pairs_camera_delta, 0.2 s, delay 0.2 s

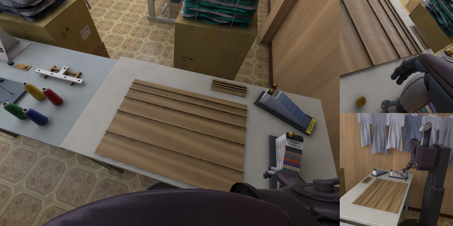R 345 240 521, 0 50 87, -22 -85 48, 36, tips 13 14 104, 20 64 105, 5 63 105, -8 34 55, -18 33 50. Base. Head -3 60. Camera 1427, 0 -50 -87

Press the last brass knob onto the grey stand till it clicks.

position x=-16 y=+43 z=+25 rotation rx=+0.0 ry=-0.3 rz=-0.4 grip=-1 thumb thumb_x=+0 thumb_y=+0 thumb_z=+0 index index_x=+1 index_y=+0 index_z=+0 middle middle_x=+0 middle_y=+1 middle_z=+0 ring ring_x=+0 ring_y=+0 ring_z=+0 little little_x=+0 little_y=+0 little_z=+0 | base forward=+0 left=+0 turn_left=+0.0
